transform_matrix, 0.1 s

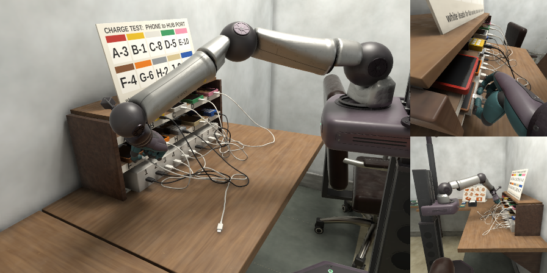R 616 287 106, 48 -12 -87, -23 -97 0, 2, tips 17 35 107, 20 57 108, 6 46 63, -10 43 56, -22 42 51. Base. Camera 111 922 479, 40 -84 -37, -91 -41 -5
matrix: 0.843 -0.235 0.483 0.616 -0.202 -0.972 -0.120 0.287 0.498 0.004 -0.867 0.106; gripper: 0.002; thumb: 0.017 0.035 0.107; index: 0.020 0.057 0.108; middle: 0.006 0.046 0.063; ring: -0.010 0.043 0.056; little: -0.022 0.042 0.051
base: 0.000 0.000 0.000

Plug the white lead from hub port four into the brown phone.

matrix: 0.843 -0.236 0.484 0.619 -0.202 -0.972 -0.121 0.286 0.499 0.004 -0.867 0.106; gripper: 0.004; thumb: 0.017 0.032 0.107; index: 0.019 0.060 0.108; little: -0.021 0.042 0.051
